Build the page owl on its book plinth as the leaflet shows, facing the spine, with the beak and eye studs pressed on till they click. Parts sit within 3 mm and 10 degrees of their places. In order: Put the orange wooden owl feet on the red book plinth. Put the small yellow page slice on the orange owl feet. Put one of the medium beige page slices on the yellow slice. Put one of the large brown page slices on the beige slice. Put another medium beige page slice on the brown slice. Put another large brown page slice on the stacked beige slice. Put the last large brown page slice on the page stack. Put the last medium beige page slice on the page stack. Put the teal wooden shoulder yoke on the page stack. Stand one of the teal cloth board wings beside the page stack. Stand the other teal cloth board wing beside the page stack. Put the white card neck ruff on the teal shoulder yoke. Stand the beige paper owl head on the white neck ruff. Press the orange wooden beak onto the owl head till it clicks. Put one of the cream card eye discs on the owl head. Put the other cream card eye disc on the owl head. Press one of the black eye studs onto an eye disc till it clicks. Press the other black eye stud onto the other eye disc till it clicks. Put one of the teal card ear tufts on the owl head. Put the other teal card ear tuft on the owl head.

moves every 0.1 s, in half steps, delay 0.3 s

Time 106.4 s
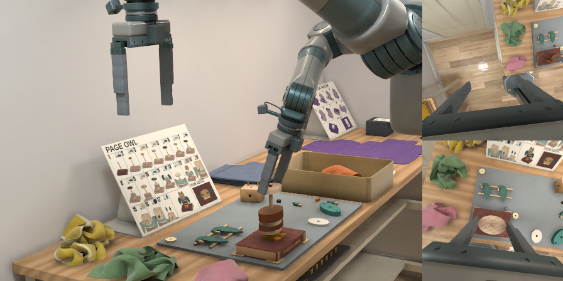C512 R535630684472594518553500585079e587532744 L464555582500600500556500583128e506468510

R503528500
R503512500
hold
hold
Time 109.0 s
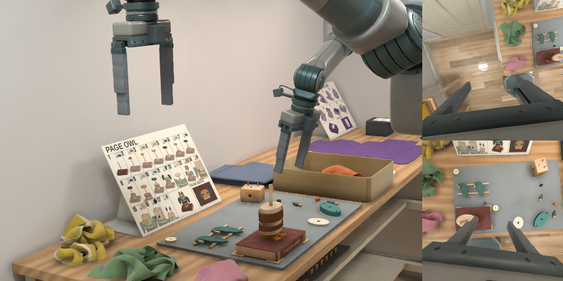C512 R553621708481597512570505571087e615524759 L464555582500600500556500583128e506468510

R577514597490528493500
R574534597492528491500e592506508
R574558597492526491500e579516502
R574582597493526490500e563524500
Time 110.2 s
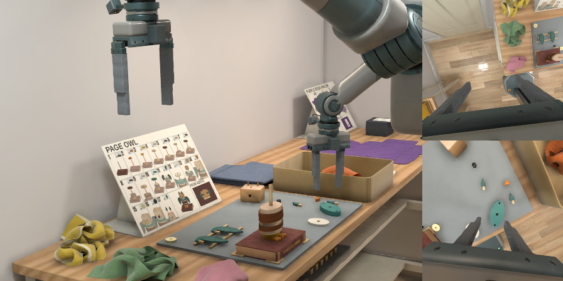C512 R589651757499600500595501531068e658533765 L464555582500600500556500583128e506468510

hold
hold
hold
hold
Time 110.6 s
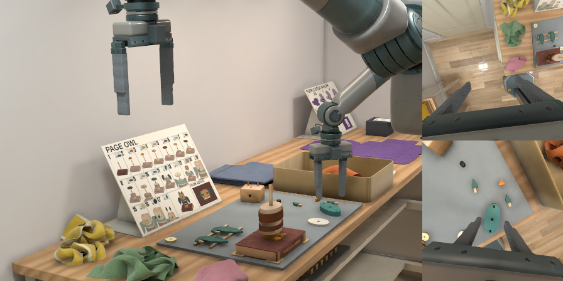C512 R591658759501600500596500528068e657537764 L464555582500600500556500583128e506468510

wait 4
R500502497
R500508497
R500524497e480510500
R501538498e476516499
R501550498
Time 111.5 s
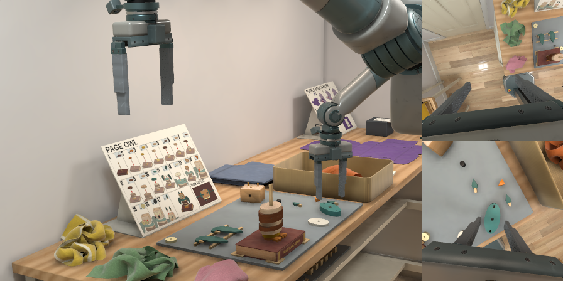C512 R591658759500600500596500528068e657537764 L464555582500600500556500583128e506468510

R501550498
R501538498
R501524498
hold
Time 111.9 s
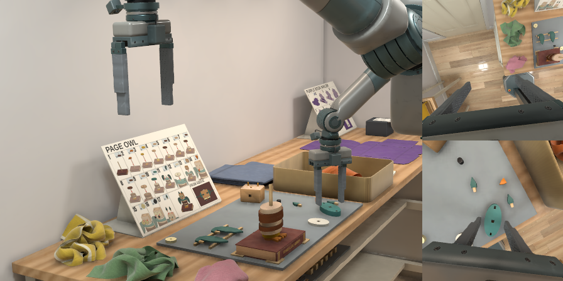C512 R591664759501600500596500529068e653539764 L464555582500600500556500583128e506468510

R501502498500500503460
R501498498499500502460
R503498500500500500460
R503498500500500500490
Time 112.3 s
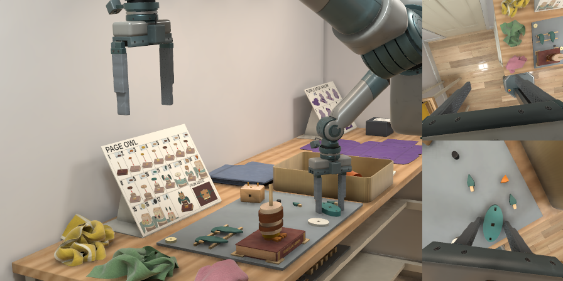C512 R591670759501600500596499529068e651542764 L464555582500600500556500583128e506468510

R501498498500500500490
R501488498500500500490
R501476498
R501454498
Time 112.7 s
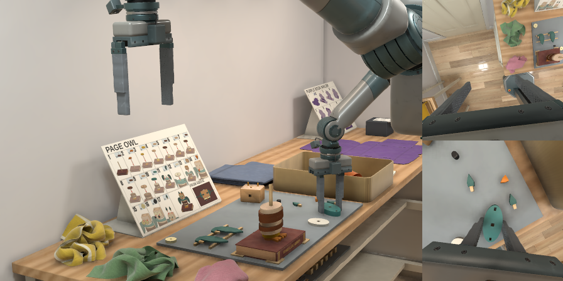C512 R591670759500600500596500529051e651543764 L464555582500600500556500583128e506468510

R498436496500502500500
R491430483500506500500
R480434467500510500500e495472504
R459434438500518500500e472474504
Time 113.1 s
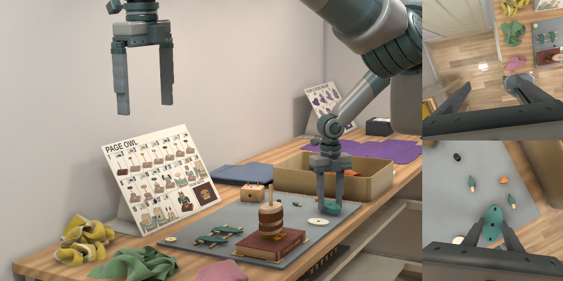C512 R591667759500600500596500529051e653541764 L464555582500600500556500583128e506468510

R439428415500526500500
R426420396500532500500
R421414389500536500500
R419412385500536500500e414480497
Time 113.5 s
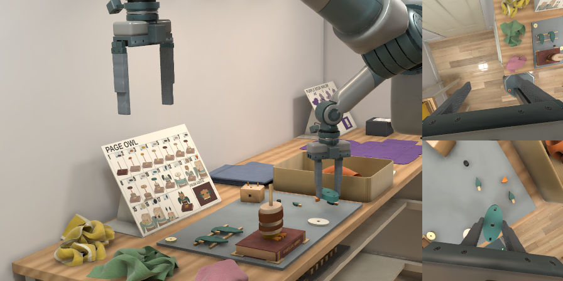C512 R587655754500600500597500523051e654535765 L464555582500600500556500583128e506468510

R419412385498536499500e402476493
R420412384498536499500e390474486
R420414384498536499500e389468483
R419414385500536500500
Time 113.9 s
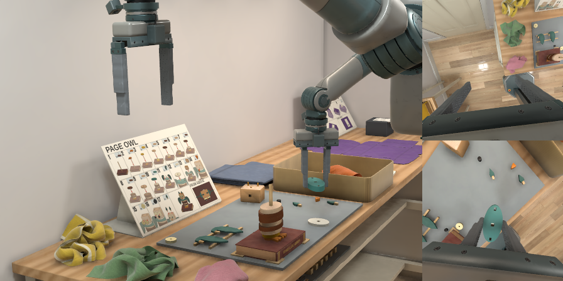C512 R574641736500600501600500503051e643532765 L464555582500600500556500583128e506468510

R421418386500538500500
R421432386500538500500
R422450385499536502500e376486451
R422470388499536502500e378492445
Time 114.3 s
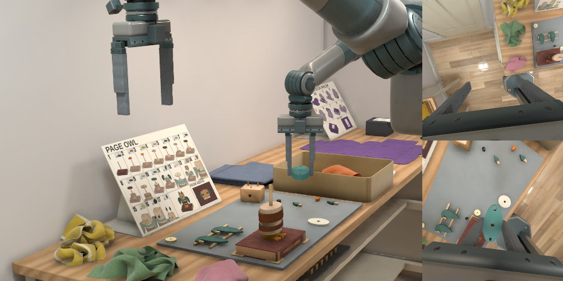C512 R560626716500600500598500481051e624527762 L464555582500600500556500583128e506468510

R426484393499534502500
R440504414499528502500
R457518437499520502500
R478530466499512502500
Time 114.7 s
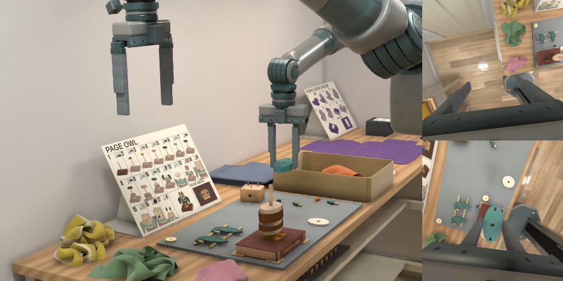C512 R546617697500600501592500460051e603524754 L464555582500600500556500583128e506468510

R492534484
R501526496
hold
hold
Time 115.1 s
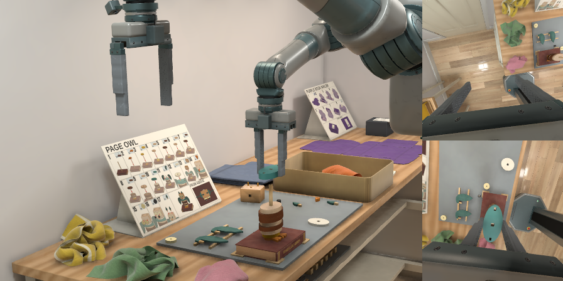C512 R536619684500600500585500448051e589527746 L464555582500600500556500583128e506468510

R502498501
hold
hold
hold
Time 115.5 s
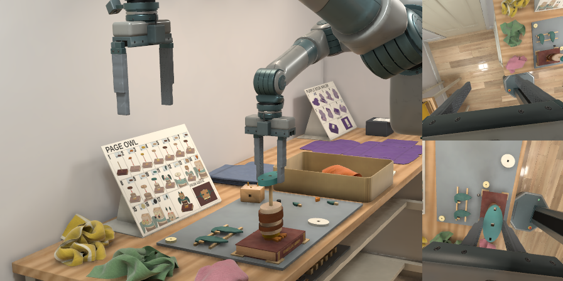C512 R536622683500600500585500447051e589530745 L464555582500600500556500583128e506468510

hold
hold
hold
hold
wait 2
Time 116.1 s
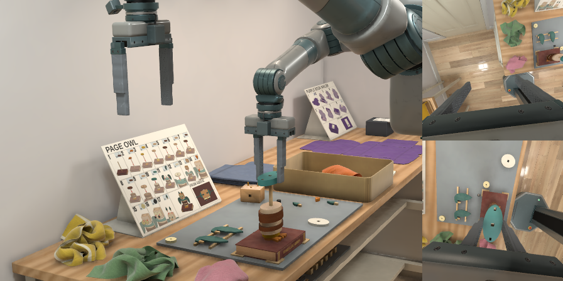C512 R536622684500600500585500447051e589529745 L464555582500600500556500583128e506468510

R504498501
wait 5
R504502501
R504506501
R506510502
R503512502
R503512502
R503512500
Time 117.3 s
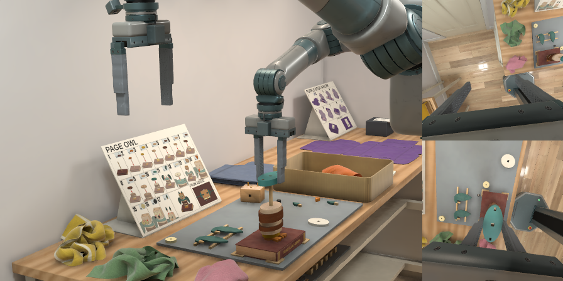C512 R536623684500600500585500447051e589530746 L464555582500600500556500583128e506468510

R503510500
hold
hold
hold
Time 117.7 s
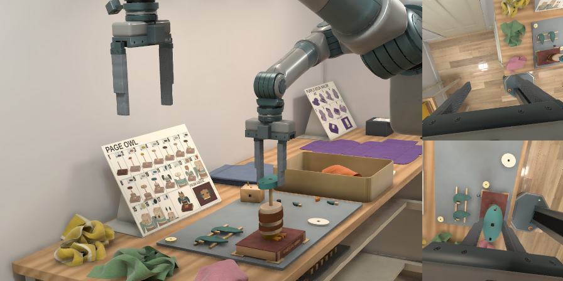C512 R536625684500600500585500447051e589531745 L464555582500600500556500583128e506468510

R504512501
R504528501498500499500
R504554501
R503570500e494540491
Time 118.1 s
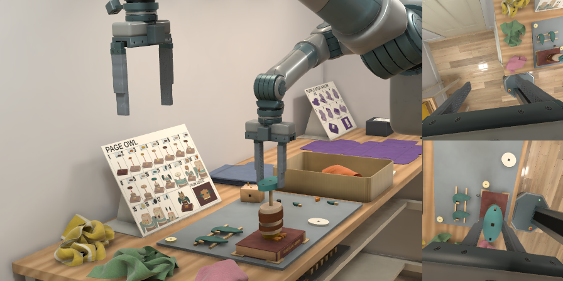C512 R536626684500600500585500447051e589532745 L464555582500600500556500583128e506468510

R503564500e494536491
R502542501e494526491
R503520500
hold
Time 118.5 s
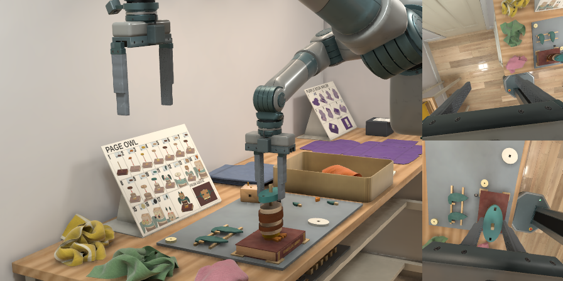C512 R537636684501600499585499447051e589537744 L464555582500600500556500583128e506468510

hold
hold
hold
R504500501500500500510
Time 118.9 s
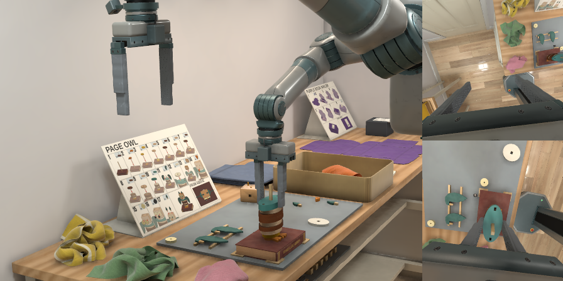C512 R536639684500600500585500447051e588540744 L464555582500600500556500583128e506468510

R504500501500500500508
R503498500
R502492501
R502482501
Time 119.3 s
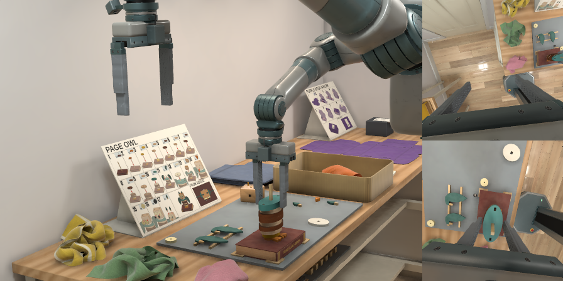C512 R537640684500600500585500447061e588540744 L464555582500600500556500583128e506468510

R502456501
R502432501
R499410504500498500500
R496406509500496500500
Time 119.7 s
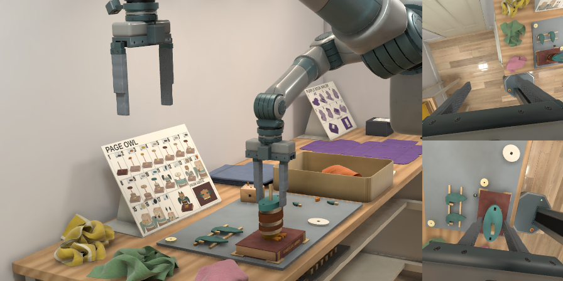C512 R537638684500600500585499447059e588540744 L464555582500600500556500583128e506468510

R479422524500492500500
R463450542500486500500e497462500
R443488562500480500500
R427522575500476500540
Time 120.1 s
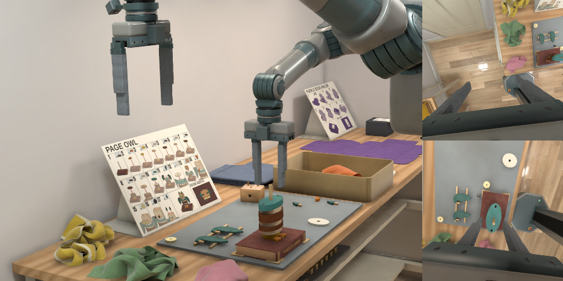C512 R535624685500600500586500448059e589532746 L464555582500600500556500583128e506468510

R421558583500474500540
R420584585500472500538
R424606583502472501500
R429616577500474503500e465574460
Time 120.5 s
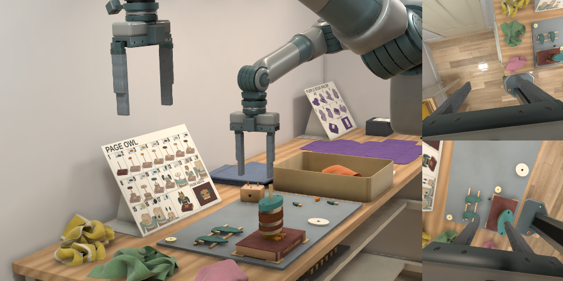C512 R525622695501600500591499459088e589528746 L464555582500600500556500583128e506468510

R444618560502480504500
R460612545502486504500
R481598525
R493578512
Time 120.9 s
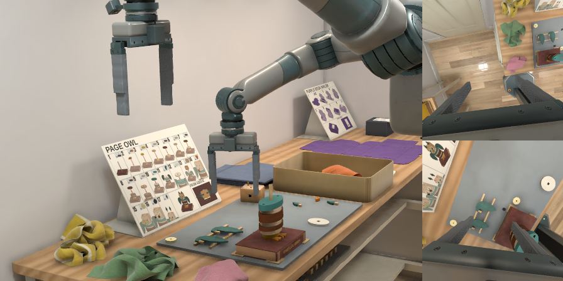C512 R511640709502600499597498474111e584539741 L464555582500600500556500583128e506468509

R499552504
R502530501502500501500
R503512500
hold
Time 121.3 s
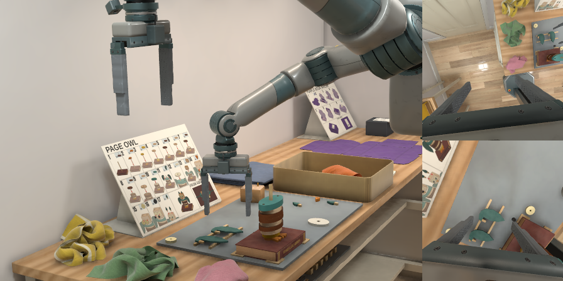C512 R507656713501600499598499478111e581550735 L464555582500600500556500583128e506468509

hold
R503502500
R503508500
R504522501
R503534500
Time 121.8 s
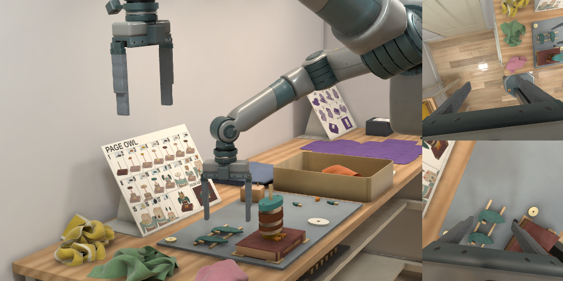C512 R507659713501600500598499478111e581553734 L464555582500600500556500583128e506468509

R503544500
R503546500e488528476
R502536501e493524480
R503522502e494514485
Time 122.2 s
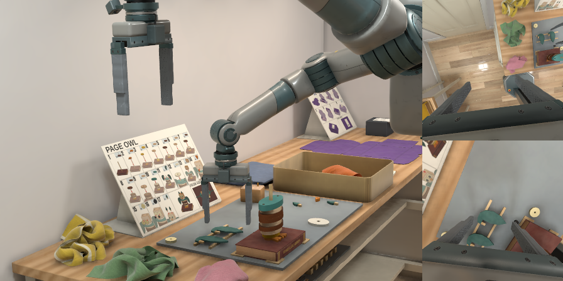C512 R507662713501600500598499479111e580555733 L464555582500600500556500583128e506468509

hold
R503502500502498501460
R503498500500500500460
R503498500500500500460
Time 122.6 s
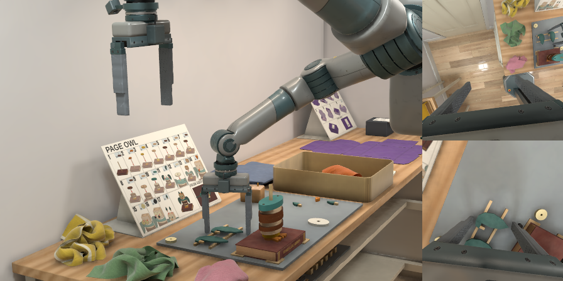C512 R507669714501600500598499478111e579559730 L464555582500600500556500583128e506468509

R503498500499500502490
R503496500499500502490
R503486500500500500490
R503472500
